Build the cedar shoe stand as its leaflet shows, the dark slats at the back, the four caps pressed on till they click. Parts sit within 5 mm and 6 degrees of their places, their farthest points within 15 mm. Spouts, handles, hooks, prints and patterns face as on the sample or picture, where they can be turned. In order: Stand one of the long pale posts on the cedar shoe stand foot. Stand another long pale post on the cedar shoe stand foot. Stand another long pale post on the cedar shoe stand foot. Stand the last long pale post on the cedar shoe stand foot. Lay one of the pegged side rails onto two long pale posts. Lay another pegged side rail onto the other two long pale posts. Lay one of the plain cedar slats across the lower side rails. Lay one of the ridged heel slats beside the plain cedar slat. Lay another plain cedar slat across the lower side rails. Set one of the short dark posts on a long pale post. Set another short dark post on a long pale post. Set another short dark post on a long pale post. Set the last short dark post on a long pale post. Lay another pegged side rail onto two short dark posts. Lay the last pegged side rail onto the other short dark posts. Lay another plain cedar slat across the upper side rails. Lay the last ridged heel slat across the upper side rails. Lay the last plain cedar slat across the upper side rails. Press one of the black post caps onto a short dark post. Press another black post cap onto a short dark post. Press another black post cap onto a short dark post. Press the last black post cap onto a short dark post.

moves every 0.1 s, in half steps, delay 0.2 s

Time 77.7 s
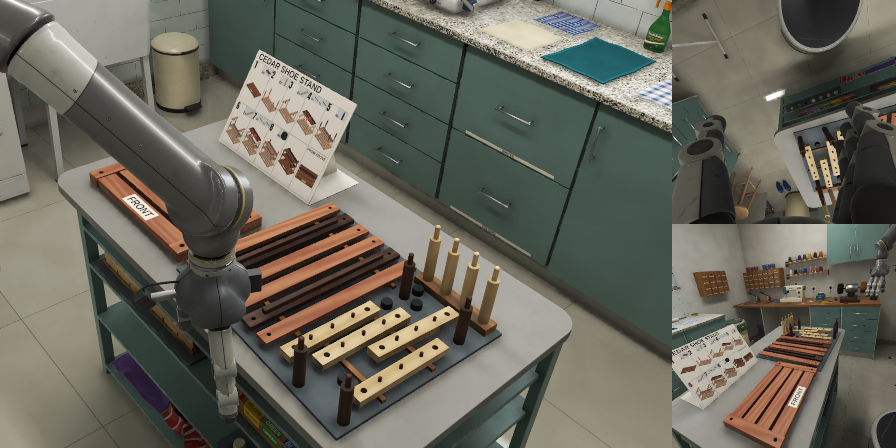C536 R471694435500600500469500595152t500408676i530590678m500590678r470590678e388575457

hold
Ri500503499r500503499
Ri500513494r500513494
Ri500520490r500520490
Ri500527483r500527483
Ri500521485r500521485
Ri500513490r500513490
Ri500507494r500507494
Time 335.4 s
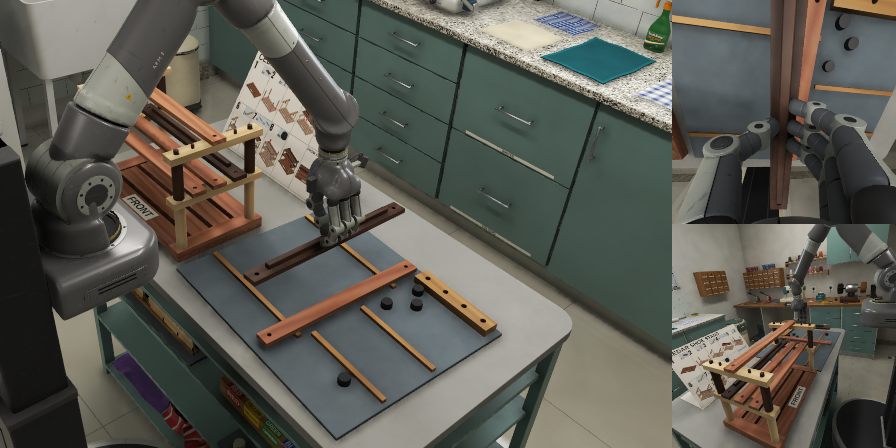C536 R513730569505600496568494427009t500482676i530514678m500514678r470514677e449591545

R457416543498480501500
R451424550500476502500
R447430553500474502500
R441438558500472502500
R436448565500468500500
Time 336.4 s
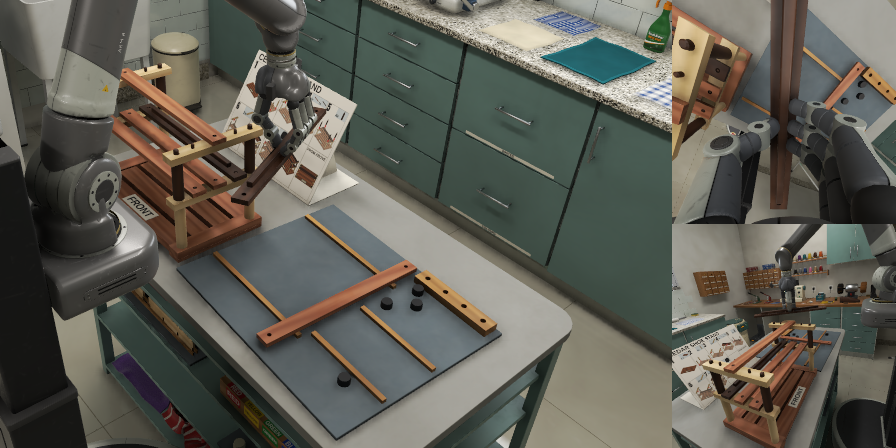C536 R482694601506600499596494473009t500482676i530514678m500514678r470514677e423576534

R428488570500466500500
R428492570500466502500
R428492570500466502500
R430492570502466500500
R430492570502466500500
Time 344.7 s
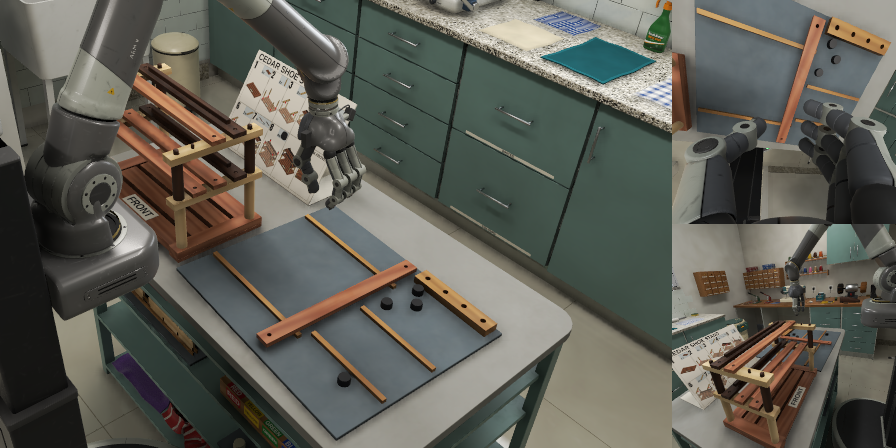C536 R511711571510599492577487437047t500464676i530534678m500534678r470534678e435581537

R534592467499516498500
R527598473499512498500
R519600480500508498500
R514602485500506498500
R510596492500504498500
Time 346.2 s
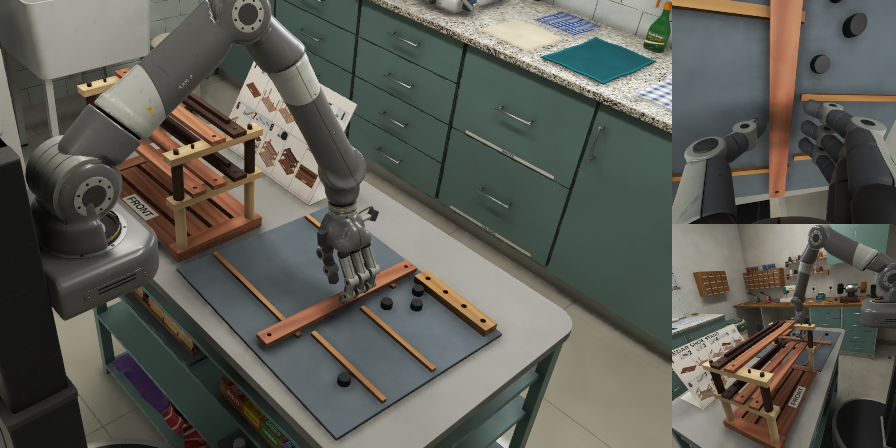C536 R523762559510599488563485424047t500464676i530534678m500534678r470534678e464610555

R500532498
R499530498
R500524500
hold
hold
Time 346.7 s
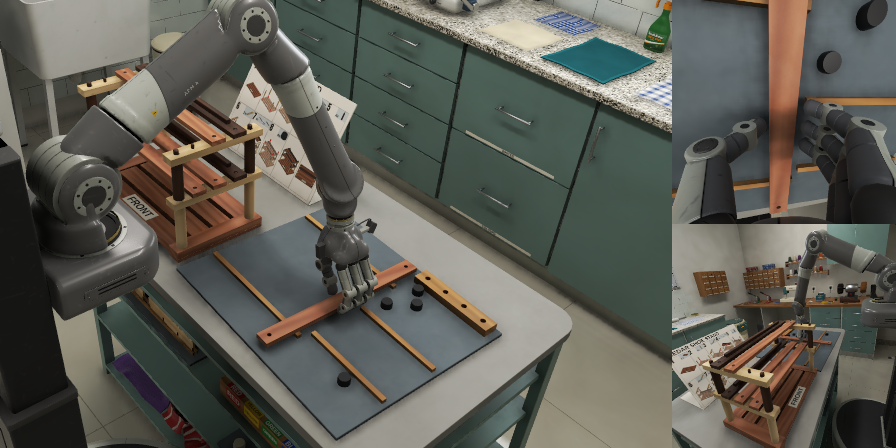C536 R523770558510599488562484423047t500464676i530534678m500534678r470534678e467616557

R502500500
hold
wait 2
Rt500505500i500495500m500496500r500494500
hold
Ri500495500m500496500r500494499
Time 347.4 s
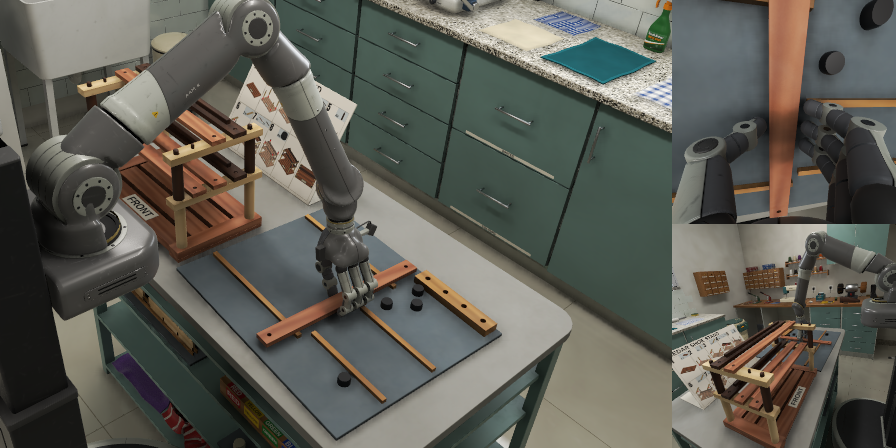C536 R523771558510599488562484424046t500464676i530534678m500534678r470534678e468617557

Rt500504500i500495500m500496500r500494500
Rt500499500i500495500m500496500r500495500
Rt500499500i500495500m500496500r500500499
Ri500501500m500496500r500501499
Rm500496500
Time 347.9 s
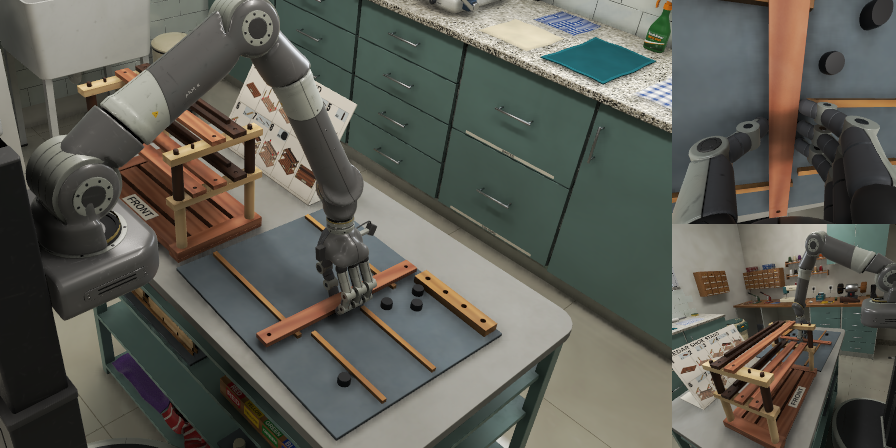C536 R523771558510599488562484424037t500467676i530527678m500527678r470526679e468617557

Rt500504499i500497499m500499500r500498500
Rt500512497i500492498m500495498r500493499
Rt500520494i500488497m500491497r500489498
Rt500522493i500488497m500489497r500489497
R500492500t500522493i500488497m500489497r500489497
R500478500m500488497
R498454500
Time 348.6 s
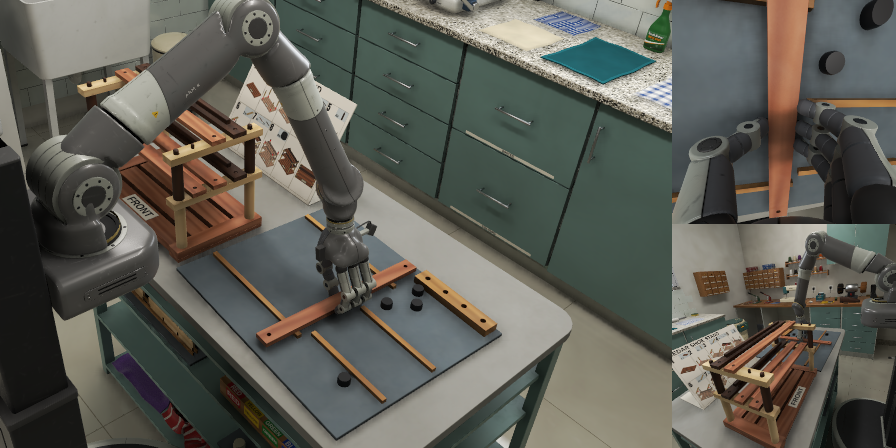C536 R523771558510599488562484424033t500469675i530525678m500525678r470525678e468617557

R498430501i500488496
R495412503
R493402504500498500500e455434473
R488398506498496500500e450434468
R484396509498494500500e446438469
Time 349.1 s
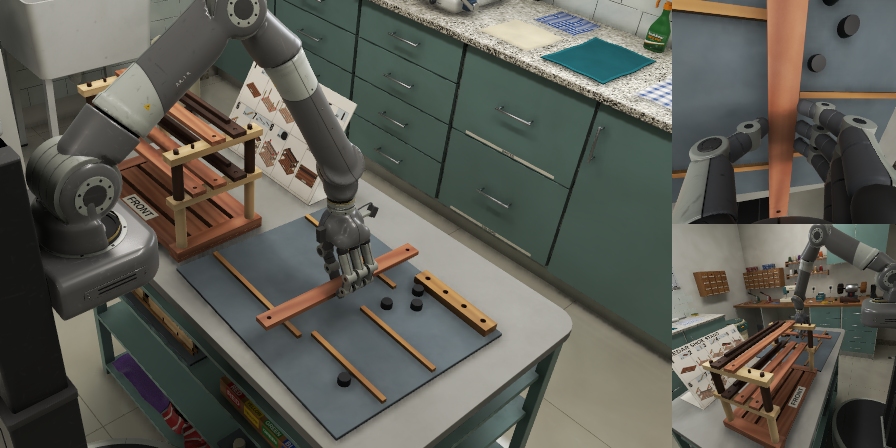C536 R523756559511599488562484424033t500469676i530525678m500525678r470525678e461606554

R476398515500492502500e441440470
R470402522500488502500e439446469
R464406522498486501500e438450465
R457410527498484501500
R449414533500482502500
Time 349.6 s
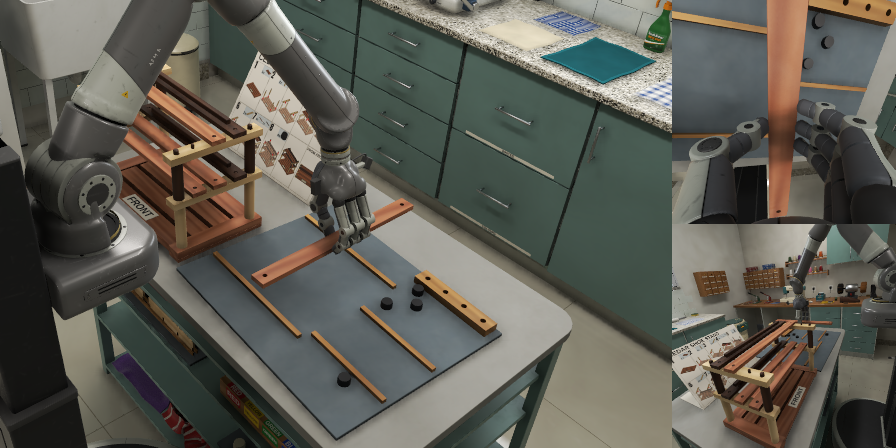C536 R517728562512599489568484428033t500469676i530525678m500525678r470525678e445588545

R441422540500478502500
R436430545500476500500
R429438547500474500500
R423448550498472501500
R420456553498470501500
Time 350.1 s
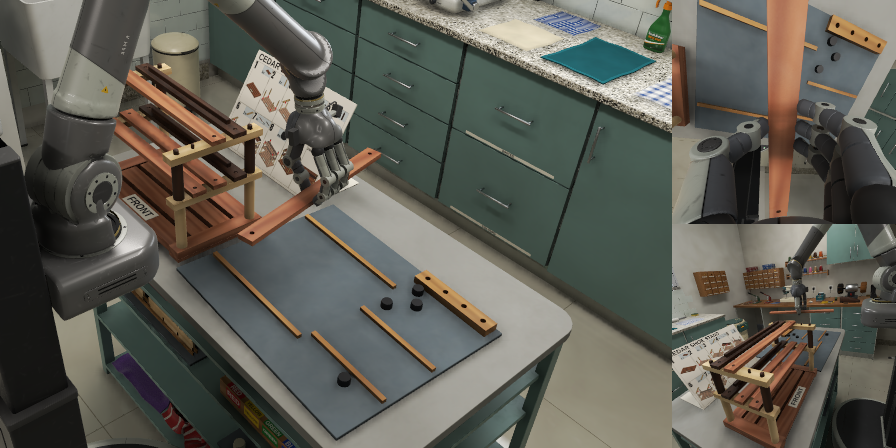C536 R503705572514599492580484443033t500469676i530525678m500525678r470525678e428577533

R417466555500468502500
R417474555500468502500
R415480556500468502500
R415484558500468502500
R413490558500468502500
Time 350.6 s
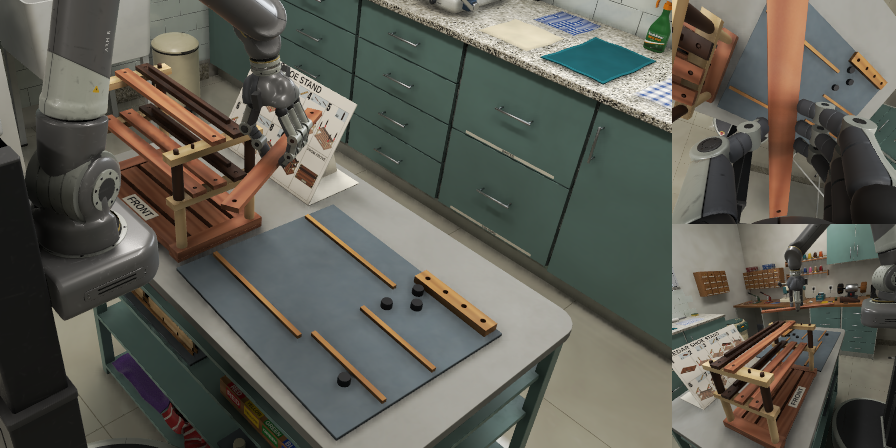C536 R478693588516599496594483471033t500469676i530525678m500525678r470525678e416572524

R413494558502468500500
R415498558502466500500
R413498558500466502500
R413500558500468502500
R415500558500468500500
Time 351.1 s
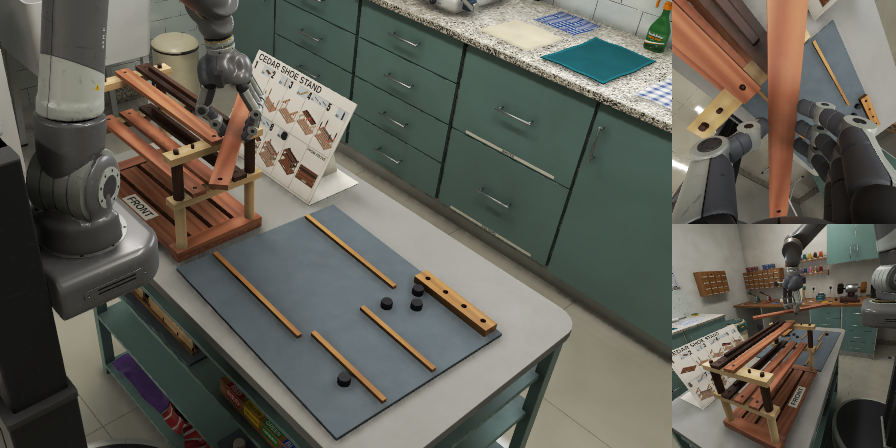C536 R454691604516599501599484503033t500469676i530525678m500525678r470525678e412572526

R413498558502466500500
R413498558501466502500
R413500556500468502500
R415500556500468502500
R415500558502466500500
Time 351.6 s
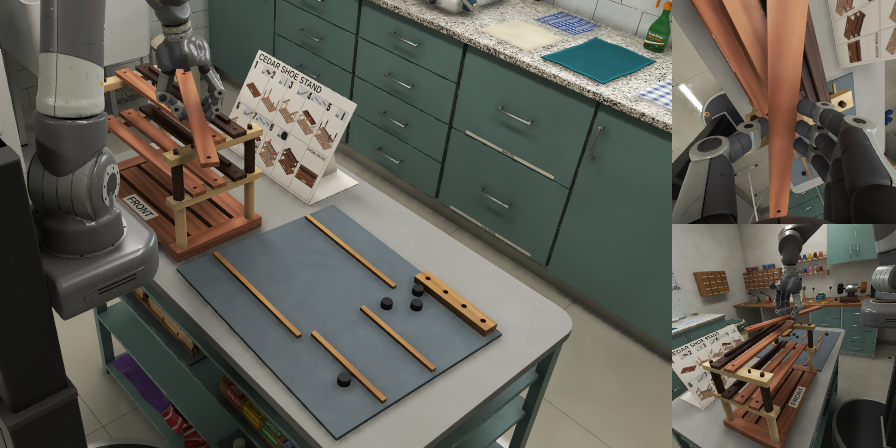C536 R429691621515599505593484534033t500469676i530525678m500525678r470525678e408574533

R415500558502466500500
R418508553500468502500
R428520547500472502500
R449528535502480500500
R473530518502490500500
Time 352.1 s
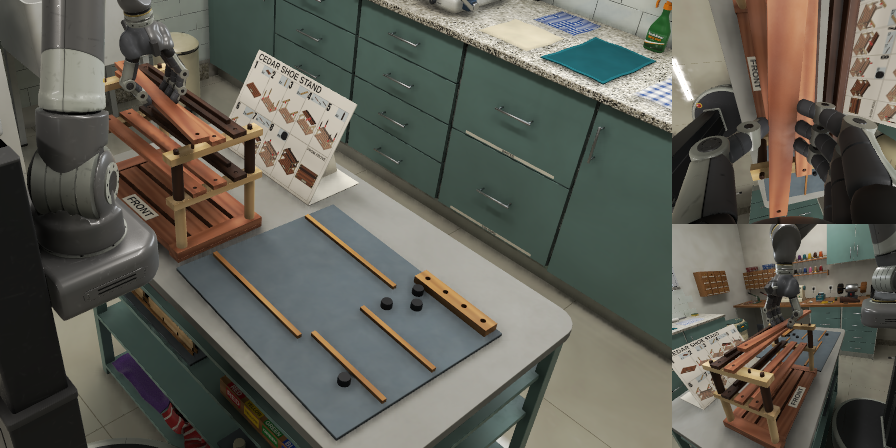C536 R406693637512599509578485561033t500469676i530525678m500525678r470525678e405579545

R493524504
hold
R502500499
hold
hold
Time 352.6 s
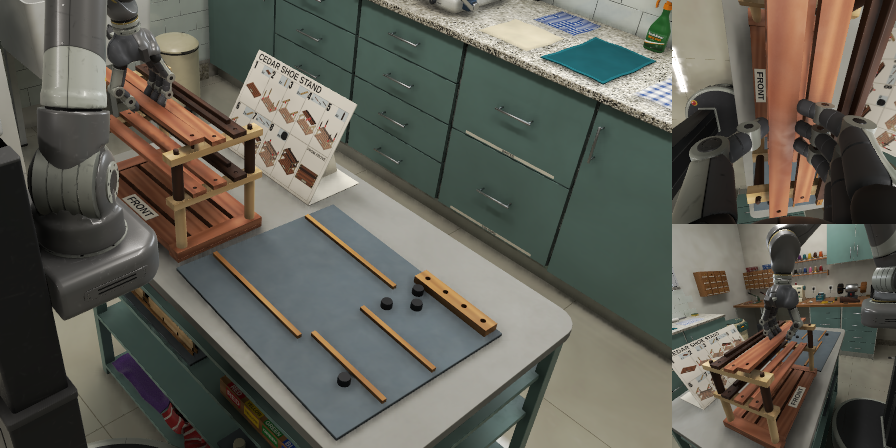C536 R401699641511599510573485566033t500469676i530525678m500525678r470525678e404581549

R500502500
R500506498
R500510498500500502500
R502510499
R502510499
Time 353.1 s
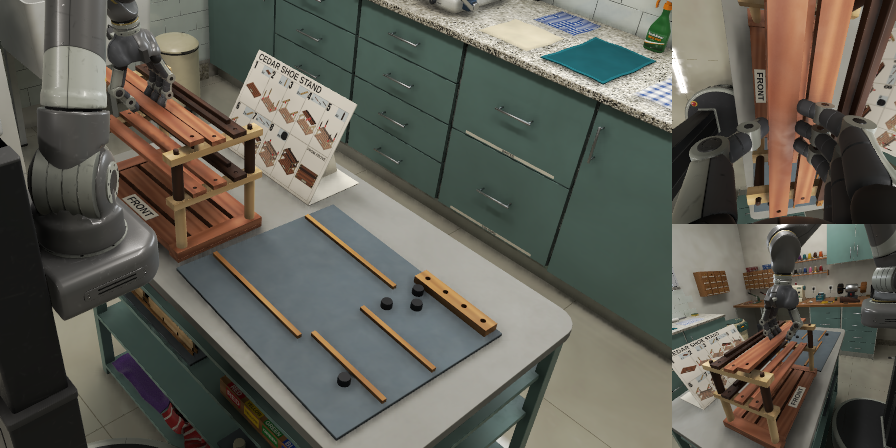C536 R401699641511599510573485566033t500469676i530525678m500525678r470525678e404581549

R500512498
R499512498
R500510498
R500510500
R500508500
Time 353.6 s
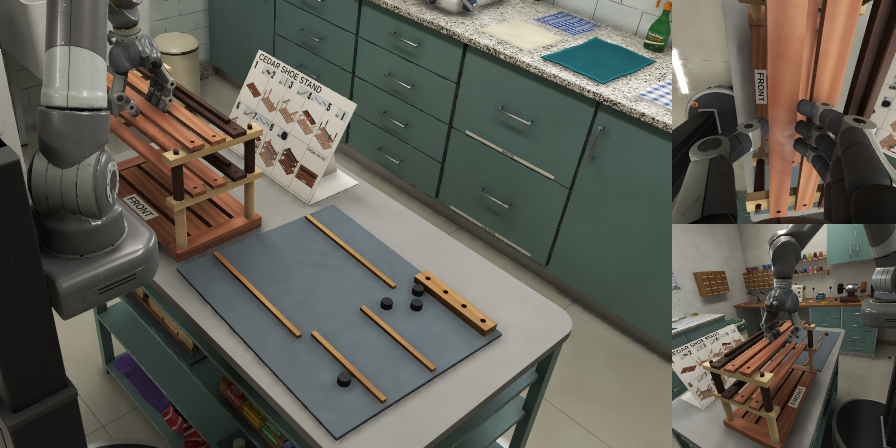C536 R401703640511599510574485566033t500469676i530525678m500525678r470525678e404582550

R500500500
hold
hold
hold
hold
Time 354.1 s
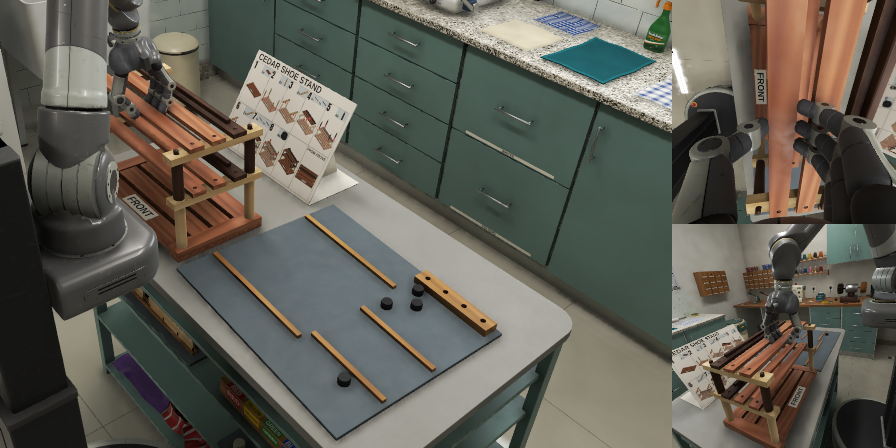C536 R401703640511599510574485566032t500469676i530524678m500525678r470525678e404582550

hold
Rt500519494i500489497m500489496
Rt500509498i500495499m500495499r500495499
Rt500499500i500501500m500501500r500501500
Rt500498500i500502500m500502500r500502500
R502500500t500498500i500502500m500502500r500502500
R502500500m500502500r500502500
hold
Ri500502500r500502500
R500498500t500501500m500502500
R500494498t500502500r500502500
R500492498
R500488500
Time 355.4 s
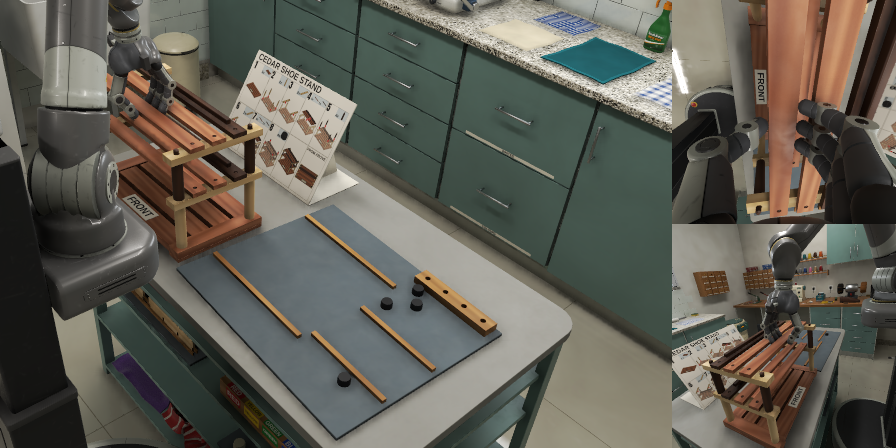C536 R401703640511599510574485566038t500467676i530527678m500528678r470528678e404582550

R500482500
R505474497m500499500
R513468495i500502500m500502500r500501500
R516472491r500502500
R516484491i500502500
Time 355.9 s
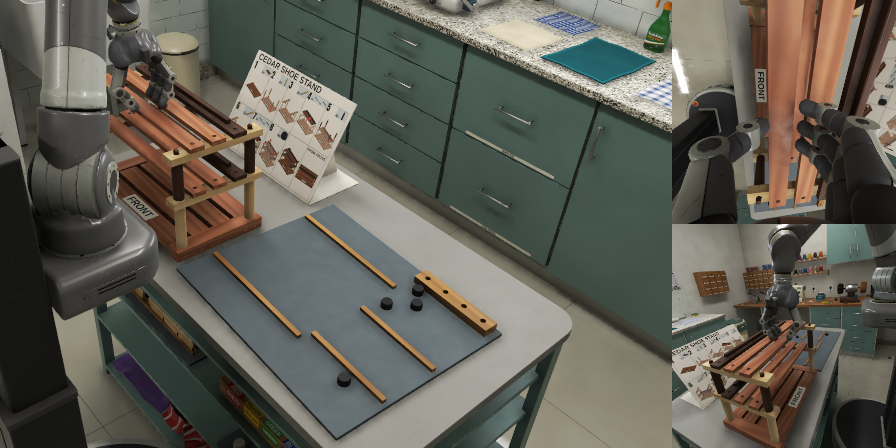C536 R402698640511599510574485566037t500468676i530528678m500528678r470528678e405580548

R512492494
hold
hold
hold
hold
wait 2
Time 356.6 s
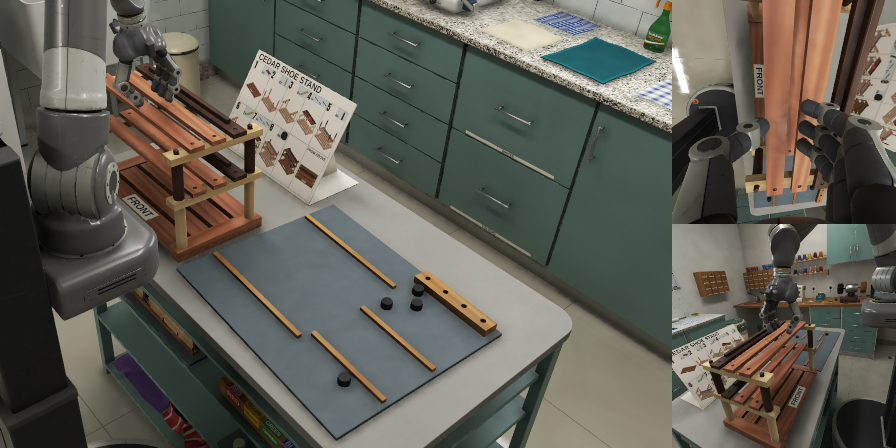C536 R404694638510599510574485566039t500468676i530530678m500530678r470530678e406579545

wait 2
Rt500499500i500501500m500501500r500501501
Rt500489504i500517504m500510503r500513503
Rt500469506i500541505m500530505r500540505
Rt500451502i500571491m500548502r500573491
Rt500455498i500572477m500548497r500575478
Rt500470495i500549476r500550476
Rt500484495i500523485m500514496
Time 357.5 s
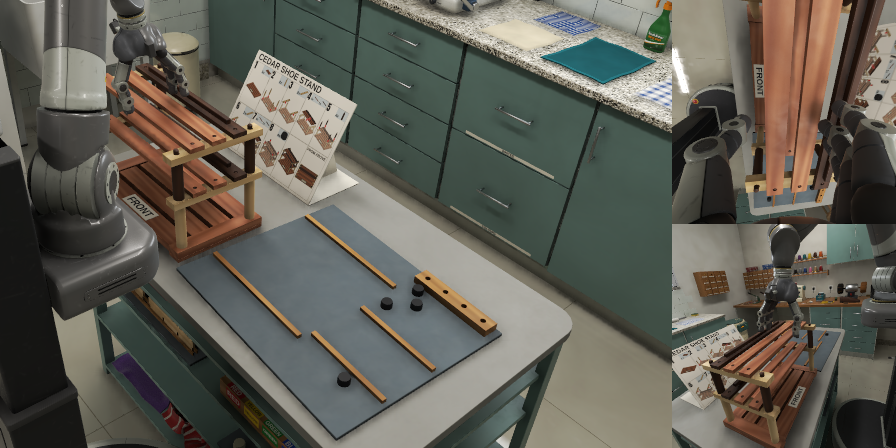C536 R404694638511599510574485566113t500432682i530587679m500569683r470588679e406579545

Rt500490496i500509493r500508493
Rt500493498i500505496r500508493
R500496498t500502499m500495500r500506495
R500482498t500511500m500488500
R510470494500502500500m500489500
